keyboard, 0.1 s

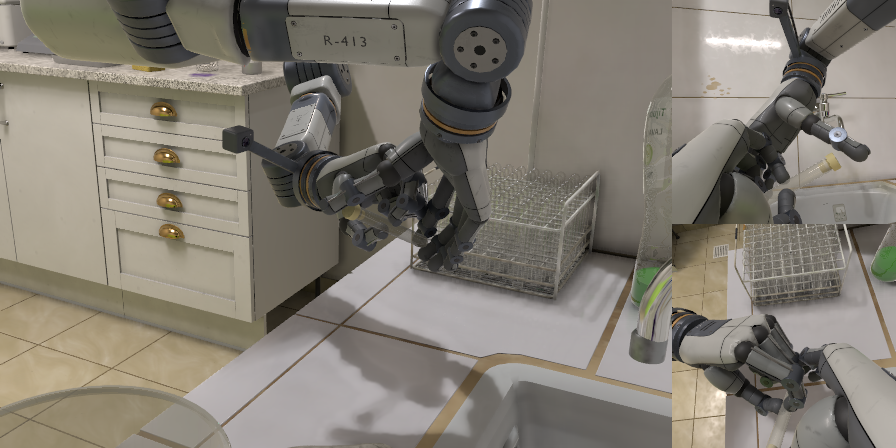R 42 228 656, -66 73 18, 68 47 57, 96, tips 15 -19 120, 21 112 121, 4 112 123, -12 112 119, -28 104 102. L 56 234 653, 23 43 -87, -66 72 18, 1, tips 18 -35 107, 20 -55 109, 7 -45 62, -10 -44 56, -22 -42 51. Camera 358, 0 33 94, 100 -1 0

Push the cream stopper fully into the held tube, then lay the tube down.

R> thumb 0 3 1 index 0 -4 1 middle 0 -5 0 ring 0 -4 0 little 0 -1 1 L> x1
